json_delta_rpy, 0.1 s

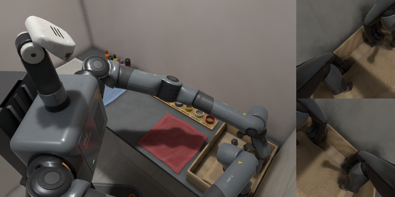R 621 -15 42, -22 14 -97, 82 -50 -26, 36, tips 17 21 124, 26 73 124, 6 73 124, -15 73 121. L 718 118 42, -22 16 -96, -70 66 27, 36, tips 16 -21 123, 26 -73 125, 6 -73 125, -15 -73 121. Base. Camera 354 -397 933, -8 69 -72, 100 8 -4

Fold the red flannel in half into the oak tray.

{"right": {"position": {"x": 0.2, "y": -0.2, "z": 4.9}}, "left": {"position": {"x": 0.0, "y": 0.0, "z": 4.8}, "grip": 0.38}}
